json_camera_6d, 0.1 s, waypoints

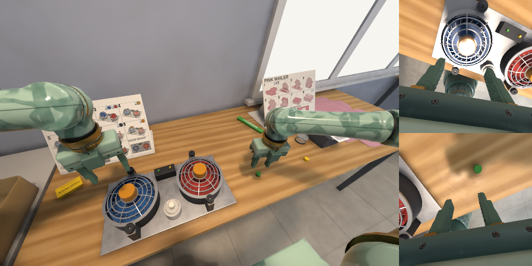R 233 118 544, -1 73 68, 100 -4 7, 44. L -243 108 390, 0 74 68, 87 -33 36, 70. Base. Camera 1384, 0 -74 -67
{"right": {"position": [0.233, 0.118, 0.544], "rotation": [-0.078, -0.681, 0.728, 0.997, -0.043, 0.066], "gripper": 0.044}, "left": {"position": [-0.243, 0.108, 0.390], "rotation": [-0.484, -0.590, 0.646, 0.875, -0.328, 0.356], "gripper": 0.070}, "base": [0.000, 0.000, 0.000]}

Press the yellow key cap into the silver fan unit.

{"right": {"position": [0.293, 0.105, 0.559], "rotation": [-0.083, -0.673, 0.735, 0.997, -0.054, 0.063], "gripper": 0.044}, "left": {"position": [-0.243, 0.108, 0.391], "rotation": [-0.484, -0.590, 0.646, 0.875, -0.327, 0.357], "gripper": 0.070}, "base": [0.000, 0.000, 0.001]}
